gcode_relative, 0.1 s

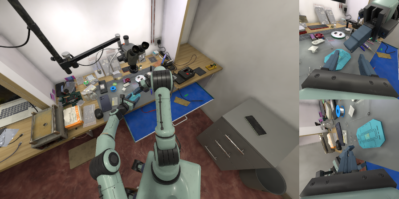R 230 -532 95, 70 44 -56, -44 -36 -83, 4. L 230 -514 65, -15 -94 -31, -99 16 0, 60. Camera -23 -69 753, 16 -54 -82, -96 -28 0

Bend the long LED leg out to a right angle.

T1 G91 G1 X0.0 Y0.0 Z0.0 A0.0 B0.0 C0.0 S4.4
T2 G91 G1 X0.3 Y1.0 Z1.9
